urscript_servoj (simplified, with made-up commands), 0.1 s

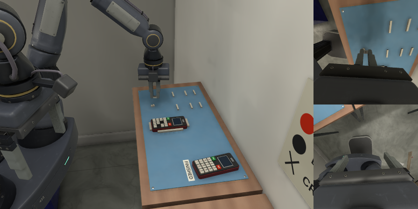R joints -15 -2 21 114 -16 80 41, 285 -119 218, 0 0 -100, 0 -100 0, 110. L joints -1 20 -25 106 -13 49 83, 409 360 50, 0 0 -100, 99 11 0, 13. Torso joints 523. Base. Camera 559 -406 533, -15 81 -56, 99 17 -3
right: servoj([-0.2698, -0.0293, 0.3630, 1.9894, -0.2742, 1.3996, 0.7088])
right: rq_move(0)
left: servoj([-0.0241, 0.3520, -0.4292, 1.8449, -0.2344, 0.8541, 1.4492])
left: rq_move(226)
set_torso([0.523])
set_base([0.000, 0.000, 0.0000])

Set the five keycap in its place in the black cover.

left: servoj([-0.0454, 0.3648, -0.3332, 1.8451, -0.2816, 0.8759, 1.1965])
left: rq_move(236)
set_base([0.000, 0.000, 0.0001])
